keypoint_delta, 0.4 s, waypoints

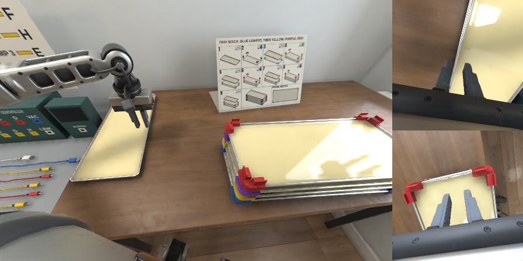R 517 229 222, 22 97 1, 6 0 -100, 24. L -188 326 353, 0 100 0, -100 0 -9, 21. Base. Camera 1281, 0 71 70, 100 0 0

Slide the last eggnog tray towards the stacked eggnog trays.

R500500500 L501556494500501501500501501 B500500500
